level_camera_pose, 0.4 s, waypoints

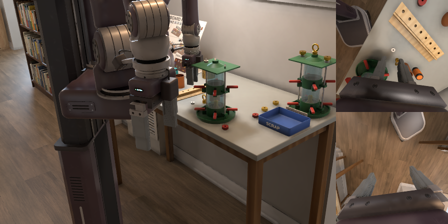R -42 355 679, 1 100 0, 50 -1 87, 94. L 71 575 1551, -1 100 -1, 46 1 89, 33. Base. Camera 686, -2 42 91, 100 6 0
R489589420501600500550499587094 L518644638499600499546501589033 B500500500

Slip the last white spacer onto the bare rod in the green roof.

R489589420500600500550500587094 L517668639500600501535500594033
